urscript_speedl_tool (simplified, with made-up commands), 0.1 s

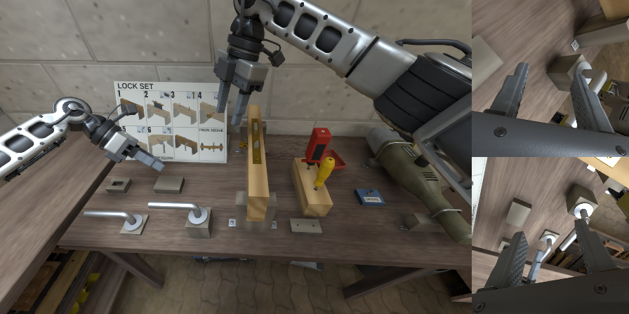R -17 219 374, -25 96 -13, 61 5 -79, 51. L -214 356 340, 71 71 -6, 44 -50 -74, 46. Base. Head 2 44. Camera 1343, 0 69 72, 100 0 0

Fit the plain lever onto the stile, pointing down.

right: speedl(in_tool([-0.124, -0.063, 0.025, 0.01, -0.34, 0.46]), a=5)
right: rq_move(137)
left: speedl(in_tool([-0.098, -0.005, -0.077, 0.38, -0.36, 0.48]), a=5)
left: rq_move(149)
set_base([0.000, 0.000, 0.00])
set_head([0.00, 0.00])
